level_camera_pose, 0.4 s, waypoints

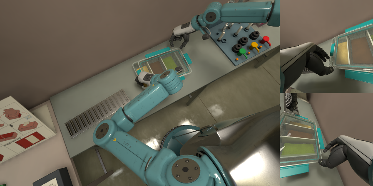R 161 705 510, -4 99 -15, -95 1 30, 14, tips 18 25 124, 21 69 125, 5 40 64. L -1 701 287, 1 100 2, 86 1 -52, 31, tips 15 -24 124, 22 -70 126, 4 -70 126. Base. Camera 786, -5 94 33, 100 5 0
R540676378496599485405501530014t500500500i500500500m500500500 L500675322501600502586501448031t500500500i500500500m500500500 B500500500

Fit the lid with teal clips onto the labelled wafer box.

R542680378496599485405501530014i501500500 L500679321496600496585501447030
